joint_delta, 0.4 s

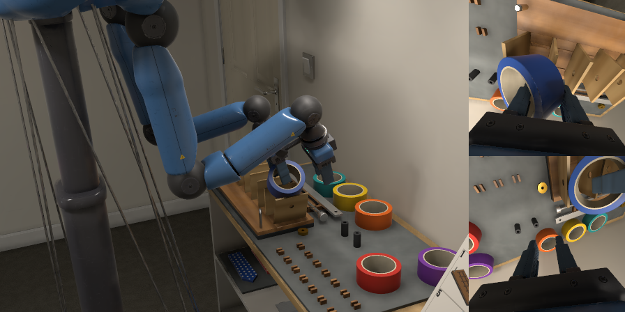R joints 8 0 120 19 -101 1, 485 -193 210, 34 26 -90, 0 96 28, 32. L joints -42 6 104 -13 -99 40, 435 -26 152, 30 3 -95, -3 100 3, 49. Torso joints 830. Base. Camera -158 -1404 814, 29 88 -37, 94 -34 -7

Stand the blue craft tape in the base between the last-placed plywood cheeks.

R506502498504498496500 L488506471515534514459 B500498497
